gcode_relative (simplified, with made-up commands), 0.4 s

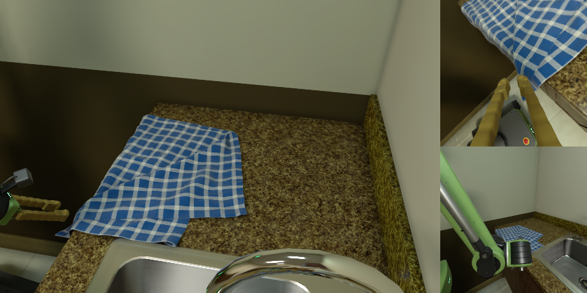R 509 14 935, 11 69 -72, 89 -39 -23, 14. Camera 1025 -463 1555, -24 77 -59, 95 30 0

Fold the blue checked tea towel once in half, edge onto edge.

G91 G1 X-1.1 Y-5.9 Z16.4 A0.0 B0.0 C0.0 S30.2
